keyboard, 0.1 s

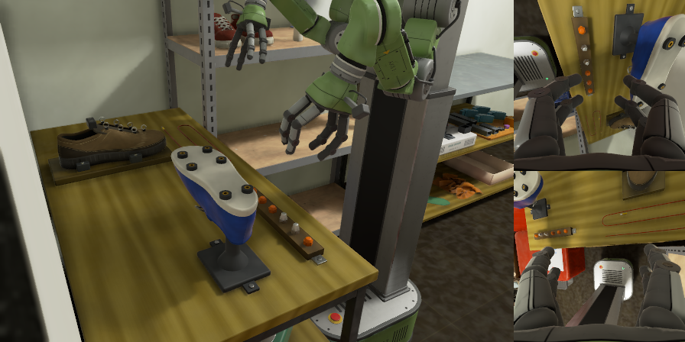R -29 270 1167, -18 87 -45, -44 34 83, 126, tips 18 -74 147, 18 74 147, -18 74 147, -18 -74 147. L 100 331 735, -39 92 3, -84 -34 -42, 60, tips 18 42 147, 18 -34 147, -18 -34 147, -18 33 147. Base. Camera 538, 1 47 88, 100 -2 0

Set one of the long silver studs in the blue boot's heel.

L> a5 f9 s3 i2 q9 l1 x19 thumb 0 -4 0 index 0 4 0 middle 0 4 0 ring 0 -4 0
